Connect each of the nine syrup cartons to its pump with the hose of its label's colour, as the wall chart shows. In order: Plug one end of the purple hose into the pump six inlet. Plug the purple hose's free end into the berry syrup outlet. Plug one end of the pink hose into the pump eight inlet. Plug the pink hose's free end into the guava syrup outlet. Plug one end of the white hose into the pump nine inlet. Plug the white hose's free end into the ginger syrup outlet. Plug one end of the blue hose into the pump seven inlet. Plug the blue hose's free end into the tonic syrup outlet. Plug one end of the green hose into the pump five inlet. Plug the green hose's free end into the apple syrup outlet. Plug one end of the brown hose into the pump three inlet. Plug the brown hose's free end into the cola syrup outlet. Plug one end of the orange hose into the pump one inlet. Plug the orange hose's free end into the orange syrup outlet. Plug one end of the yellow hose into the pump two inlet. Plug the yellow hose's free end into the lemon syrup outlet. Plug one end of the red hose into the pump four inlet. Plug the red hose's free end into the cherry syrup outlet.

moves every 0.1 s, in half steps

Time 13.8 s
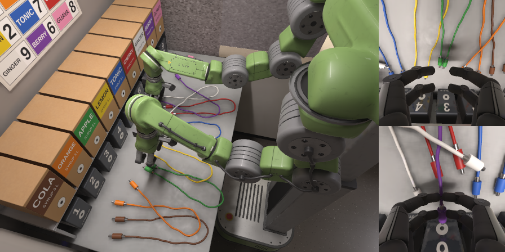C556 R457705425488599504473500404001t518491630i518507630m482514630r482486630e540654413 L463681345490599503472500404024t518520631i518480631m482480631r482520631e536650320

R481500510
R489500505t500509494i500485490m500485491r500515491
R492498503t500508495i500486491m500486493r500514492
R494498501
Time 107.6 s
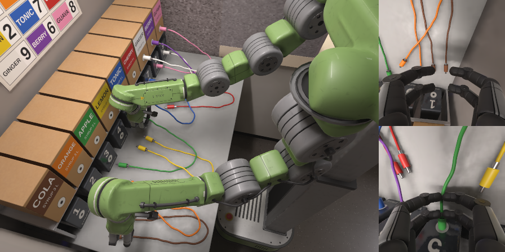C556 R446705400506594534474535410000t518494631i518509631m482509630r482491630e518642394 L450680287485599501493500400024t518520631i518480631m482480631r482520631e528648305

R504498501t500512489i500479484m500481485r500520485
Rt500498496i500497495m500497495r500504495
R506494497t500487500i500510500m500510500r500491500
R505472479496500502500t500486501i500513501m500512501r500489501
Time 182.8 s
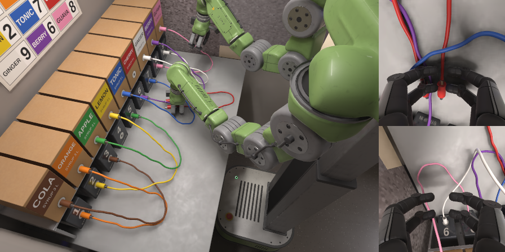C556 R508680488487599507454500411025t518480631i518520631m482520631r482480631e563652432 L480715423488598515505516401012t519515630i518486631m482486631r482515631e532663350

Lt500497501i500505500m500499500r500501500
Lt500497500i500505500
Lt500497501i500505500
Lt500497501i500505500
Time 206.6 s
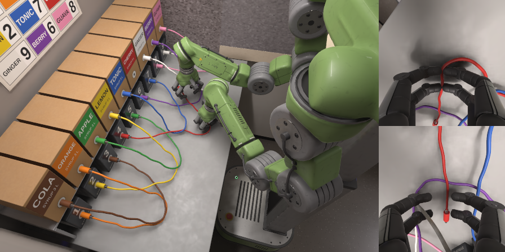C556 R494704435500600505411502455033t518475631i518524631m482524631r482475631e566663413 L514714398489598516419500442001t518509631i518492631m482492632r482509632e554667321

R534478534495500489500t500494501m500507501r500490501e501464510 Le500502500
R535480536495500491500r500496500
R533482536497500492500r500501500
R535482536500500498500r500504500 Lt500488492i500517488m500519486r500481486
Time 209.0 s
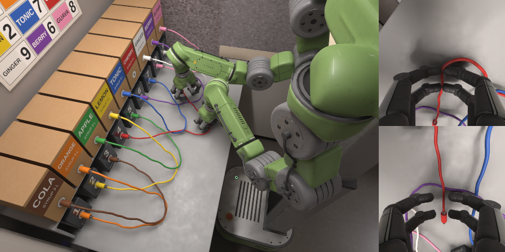C556 R493705432507599511411511456024t518479630i518519630m482519630r482481630e563656412 L514714398489598516419500442001t518509631i518492631m482492632r482509632e554667321

R498504502i500502501m500501501 Lt500487491i500520486m500521484r500479484
Lt500490494i500515491m500516489r500483489
R502498500
hold
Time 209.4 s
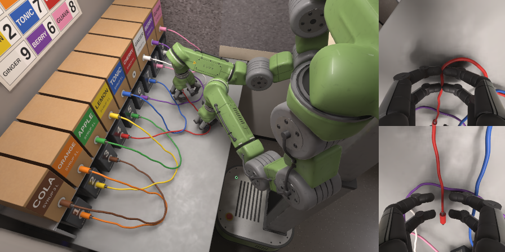C556 R492706433507599511411511456024t518480630i518520631m482520631r482480631e563657412 L514714398489598516419500442001t518509631i518492631m482492632r482509632e554667321

hold
Li500515490r500483488
Lr500483489
R502500500
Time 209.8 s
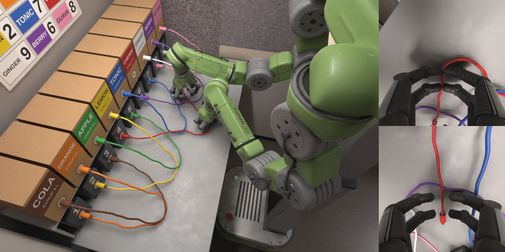C556 R492706433506599511411511456024t518480630i518520631m482520631r482480631e563657412 L514714398489598516419500442001t518509631i518492631m482492632r482509632e554667321

hold
R502498500
hold
hold
R494504517499500506500
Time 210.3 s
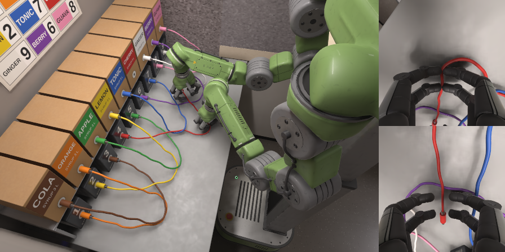C556 R492706433506599511411511456024t518480630i518520631m482520631r482480631e563657412 L514714398489598516419500442001t518509631i518492631m482492632r482509632e554667321

R486510536495502511500
R483520544494502513500
R483528542496502513500
R491532527497502508500
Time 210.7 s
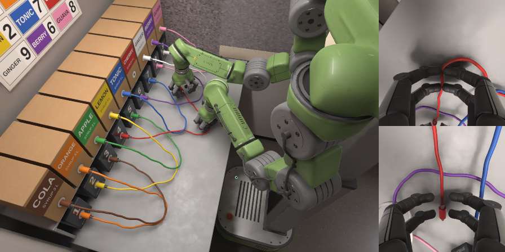C556 R488710442499600507410502457024t518480630i518520631m482520631r482480631e562660415 L514714398489598516419500442001t518509631i518492631m482492632r482509632e554667321

R497528510t500503500i500497500m500497500r500503500
R502516500t500505500i500495500m500495500r500505500
Ri500495500r500505500
R502500498t500504500i500495500m500495500r500505500
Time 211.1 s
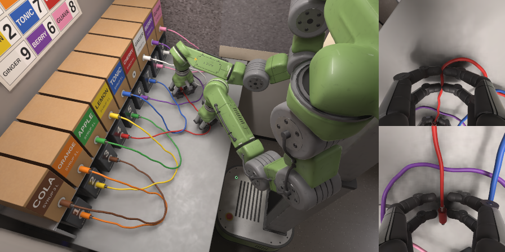C556 R488714443497600506410500457018t518483630i518517631m482517631r482483631e562662416 L514714398489598516419500442001t518509631i518492631m482492632r482509632e554667321

Ri500495500m500495500r500505500
Rt500503500i500495500m500499500r500501500 Lt500489493i500516489m500518488r500482487
Rt500503500i500495500m500500499r500500499 Lt500487492i500519487m500520486r500479485
Rt500504500i500495500 Lt500490494i500515491m500516489r500483489
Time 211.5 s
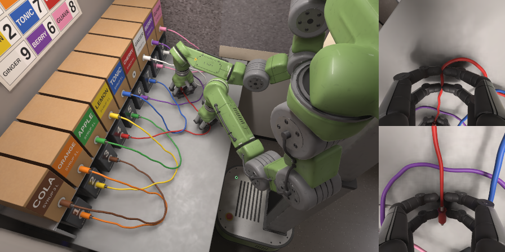C556 R488714443497600506410500457008t518487630i518511631m482515631r482485631e562662416 L514714398489598516419500442000t518509631i518492631m482492632r482508632e554667321

Rt500504500i500495500
Rt500504500i500495500 Lt500489493i500516489m500518488r500482487
Rt500504500i500494499 Lt500490494i500515490m500516489r500483489
Rt500504499i500494499
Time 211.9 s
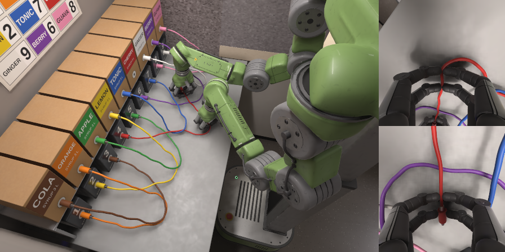C556 R488714443497600506410500457003t518490631i518509632m482515630r482485631e562662416 L514714398489598516419500442000t518509631i518492631m482492632r482509632e554667321

Rt500501499i500497498m500499500r500501500 Lt500489493i500516489m500518488r500482487
Rt500508494i500486491m500488494r500512494 Lt500488492i500519487m500520486r500479485
Rt500515488i500477481m500478486r500522485 Li500518488r500480486
R502498498t500520484i500471474m500472479r500528479 Lt500490493i500516490m500517488r500482488
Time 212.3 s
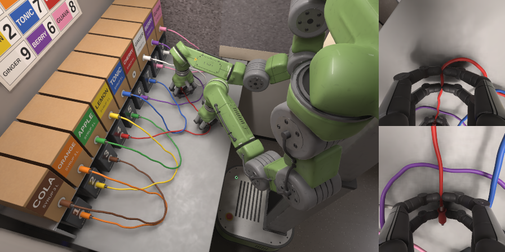C556 R488714443497600506410500457001t518491631i518507631m482514630r482486630e562662416 L514714398489598516419500442000t518508631i518492631m482492632r482508632e554667321

R501486494i500471475m500473480 Lt500489493i500516489m500518488r500482487
R503472490 Lt500490494i500515491m500516489r500483489
R504474483t500518486i500472477
R505486479m500473480
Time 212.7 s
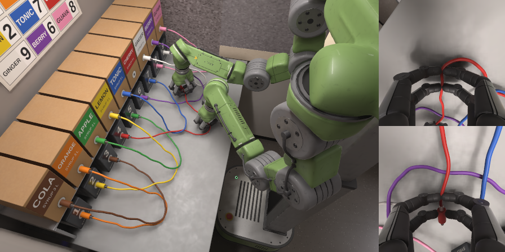C556 R488710442497600507410500457000t518492630i518507630m482513630r482485631e563661415 L514714398489598516419500442001t518509631i518492631m482492632r482509632e554667321

R504494483r500529478
hold
hold
hold
L502498500t500491494i500514491m500515490r500485489
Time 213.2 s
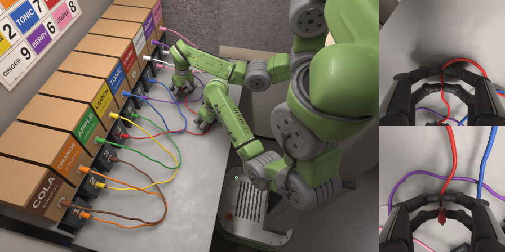C556 R488710440497600506410500457000t518492630i518507630m482513630r482485631e563661414 L514714398489598516419500442001t518509631i518492631m482492632r482509632e554667321

R502498498 L502492498t500498497i500505495m500506494r500493494
L497468494500498502500t500507499i500494498m500494497r500505497
L490442485500496502500t500511501i500488500m500488499r500511499
L474430467500492500500t500512501i500487501m500487500r500512500
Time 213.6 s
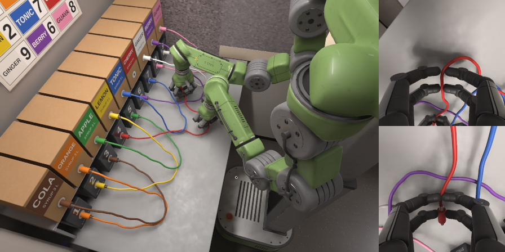C556 R488710440497600506410500457000t518492630i518507630m482513630r482485631e563661415 L513707397488598516419500441010t518514630i518488629m482488629r482512630e554666321

R502494498 L457432447500486500500t500507501
R500466496500496500500 L446440436500482502500t500502499i500496500m500496500r500504500
R495436493502492502500 L439450431500482502500t500499500i500499500r500501500
R482416482502478502500 L435452430500482502500i500501500
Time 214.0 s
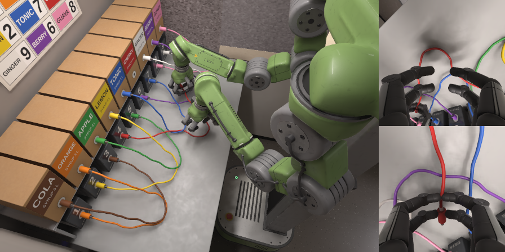C556 R487703439496600507411500454000t518492630i518507630m482513630r482485631e562658415 L501694385486598516427500432025t518521630i518479631m482479630r482520631e554662318

R470412471504462501500 L435454430500480502500
R457412463504450501500 L433456432500480502500
R450418458504442503500 L431458432500480502500
R444422457505438505500 L429460432498480502500
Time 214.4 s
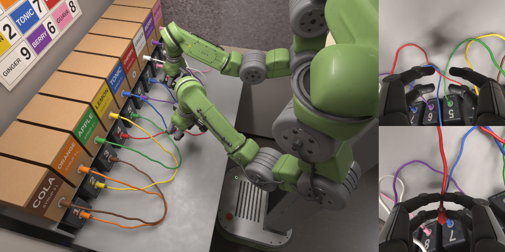C556 R478684432491599508432500426000t518492630i518507630m482513630r482485631e555649414 L486685370483597515437501422024t518520631i518480631m482479630r482520631e552658318

R442430457503438506500e475478497 L431462432498482502500e472470505
R433438466503442506500 L435462428498482498500
R427450477502452504500 L438466423496480497500
R435472492500472502500 L441470419496480497500
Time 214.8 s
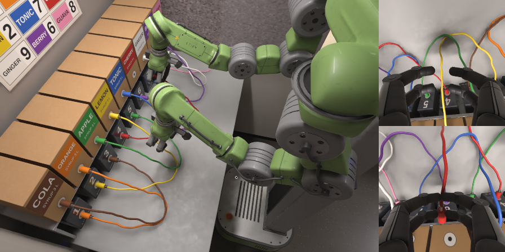C556 R464671425485599505469501405000t518492630i518506630m482513630r482485631e543640413 L472677355483598511449501414024t518520631i518480631m482479630r482520631e545652319

R450490504500490502500 L445470416498480496500
R473498507 L449470416500482498500
R492500503 L451472415500482502500
R502500502 L459474412500480504500
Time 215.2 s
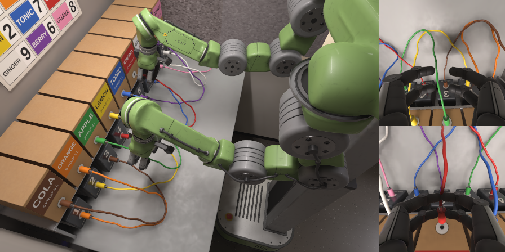C556 R456670425485599505473501404000t518492630i518506630m482513630r482485631e537638414 L461672339484598509459502409024t518520631i518480631m482479630r482520631e537646317

L468474407500480502500
L482474402500482502500
L492476400498482502500
L490478401498482502500
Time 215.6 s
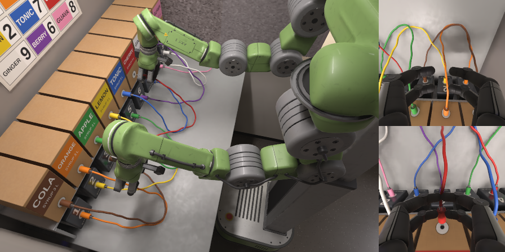C556 R456670425484599505473501404000t518492630i518506630m482513630r482485631e537638414 L454667318482598508473503404024t518520631i518480631m482479630r482520631e533642312

L484478403500482502500
L486478403500480504500
L490478406499482506500
L497482426495486511500
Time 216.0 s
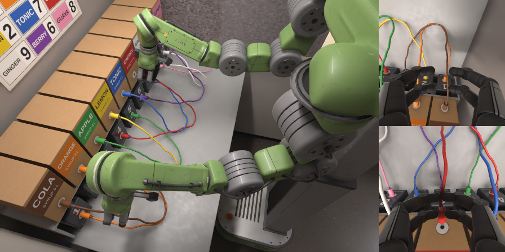C556 R456670425484599505473501404000t518492630i518506630m482513630r482485631e537638414 L450662294478597506488503401024t518520631i518480631m482479630r482520631e529640306

L504488449494490517500e511516491
L505492475
L505494493499498504500
hold
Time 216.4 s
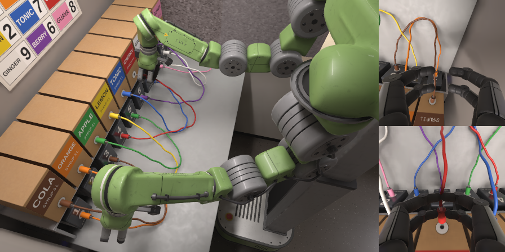C556 R456670425484599505473501404000t518492630i518506630m482513630r482485631e537638414 L450660287471596503492501400024t518520631i518480631m482479630r482520631e531642305

hold
hold
hold
R504498501 L502498504
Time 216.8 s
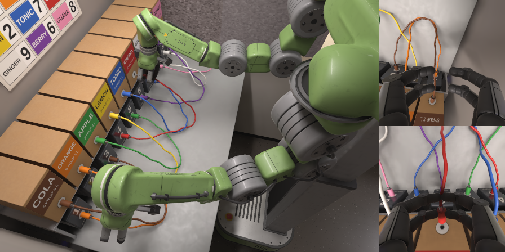C556 R456670425484599505473501404000t518492630i518506630m482513630r482485631e537638414 L450660287471596503492500400024t518520631i518480631m482479630r482520631e531642305

hold
hold
hold
R500496502500500496500
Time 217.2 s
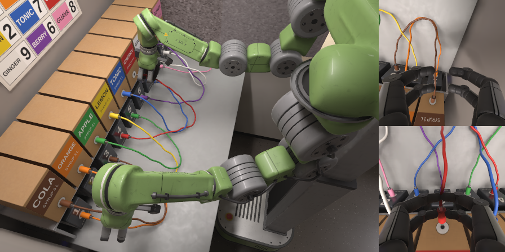C556 R456670425484599505473501404000t518492630i518506630m482513630r482485631e537638414 L450660287471596502492500400024t518520631i518480631m482479630r482520631e531642305

R499492504499500494500
R497494504498500496500
R494498503498500498500
R494498503 L504498501
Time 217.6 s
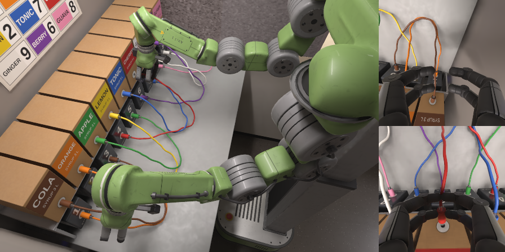C556 R455670426487599504473500404000t518492630i518506630m482513630r482485631e534636415 L450660287471596503492500400024t518520631i518480631m482479630r482520631e531642305

R494496503
R492498503
R490500503
R491498505
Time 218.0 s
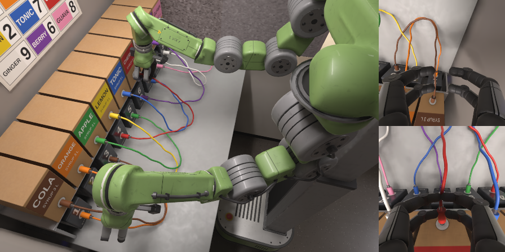C556 R453670426488599504473500404000t518492630i518506630m482513630r482485631e532635415 L450660287471596503492500400024t518520631i518480631m482479630r482520631e531642305

R489498507
R487498508
R487498508
R483498508
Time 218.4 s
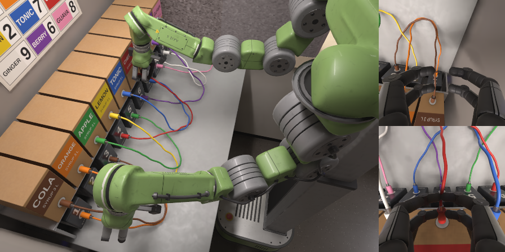C556 R451670426488599504473500404000t518492630i518506630m482513630r482485631e530634415 L451660287471596503492500400024t518520631i518480631m482479630r482520631e531642305

R481498508
hold
hold
R499498504
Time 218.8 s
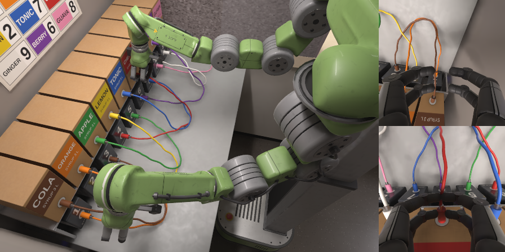C556 R450670427488599504473500404000t518492630i518506630m482513630r482485631e529634416 L451660287470596503492500400024t518520631i518480631m482479630r482520631e531642305

R504498503
R506498503
hold
hold
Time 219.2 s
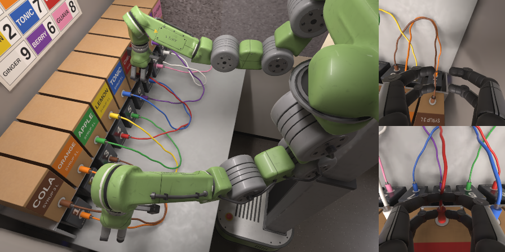C556 R450670427488599504473500404000t518492630i518506630m482513630r482485631e530634415 L450660287471596503492500400024t518520631i518480631m482479630r482520631e531642305

R506498501r500529478
Rt500511491i500481485m500480487r500523485
Rt500499497i500498495m500494496r500508494
R510494501t500489500i500512500m500505500r500496499
